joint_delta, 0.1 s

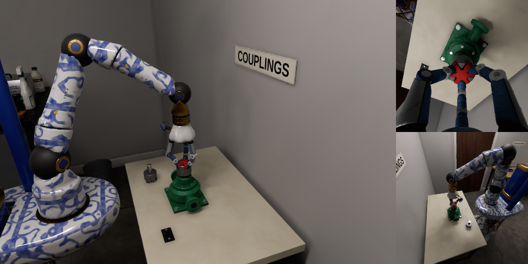R joints -46 24 -52 110 21 57 -18, 470 19 975, -1 -2 -100, 100 4 -1, 25, tips 0 -20 146, 18 11 145, -18 10 146. Torso joints 516. Base. Camera 268 -832 1482, 27 87 -41, 95 -31 -3

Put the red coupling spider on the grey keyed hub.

R500500500500500500500499t500499500i501500500 B500500500
